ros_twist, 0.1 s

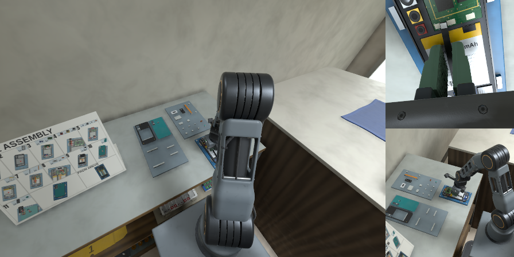R 386 -195 34, 21 -2 -98, -12 -99 -1, 10. Base. Head -29 47. Camera 10 128 691, 60 -33 -73, -48 -87 0

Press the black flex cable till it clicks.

twist: {linear: {x: 0.001, y: 0.001, z: -0.003}, angular: {x: 0.00, y: 0.00, z: 0.00}}
gripper: {position: 0.010}
cmd_vel: {linear: {x: 0.000, y: 0.000}, angular: {z: 0.00}}
head: {pan: 0.00, tilt: 0.00}
